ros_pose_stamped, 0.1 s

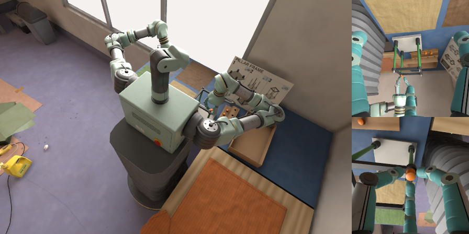R 326 -144 1027, 1 0 -100, -92 39 -1, 26, tips 0 -21 147, 18 10 146, -18 10 146. L 453 231 1051, -10 -54 -84, 93 26 -27, 142, tips 0 82 147, 71 -41 147, -71 -41 147. Base. Camera -314 -267 1875, 47 26 -85, 58 -81 7
right_pose: {position: {x: 0.3260, y: -0.1437, z: 1.0266}, orientation: {x: -0.553, y: 0.833, z: -0.002, w: 0.002}}
right_gripper: {position: 0.0258}
right_thumb: {thumb_x: 0.0000, thumb_y: -0.0213, thumb_z: 0.1469}
right_index: {index_x: 0.0180, index_y: 0.0103, index_z: 0.1464}
right_middle: {middle_x: -0.0180, middle_y: 0.0103, middle_z: 0.1462}
left_pose: {position: {x: 0.4533, y: 0.2309, z: 1.0505}, orientation: {x: 0.551, y: 0.784, z: -0.259, w: 0.121}}
left_gripper: {position: 0.1421}
left_thumb: {thumb_x: 0.0000, thumb_y: 0.0820, thumb_z: 0.1466}
left_index: {index_x: 0.0711, index_y: -0.0410, index_z: 0.1465}
left_middle: {middle_x: -0.0711, middle_y: -0.0411, middle_z: 0.1465}
base: {forward: 0.0000, left: 0.0000, turn_left: 0.000}

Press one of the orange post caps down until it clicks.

right_pose: {position: {x: 0.3258, y: -0.1434, z: 1.0375}, orientation: {x: -0.553, y: 0.833, z: -0.001, w: 0.002}}
right_gripper: {position: 0.0259}
right_index: {index_x: 0.0183, index_y: 0.0098, index_z: 0.1464}
right_middle: {middle_x: -0.0182, middle_y: 0.0103, middle_z: 0.1462}
left_pose: {position: {x: 0.4532, y: 0.2311, z: 1.0505}, orientation: {x: 0.551, y: 0.784, z: -0.259, w: 0.121}}
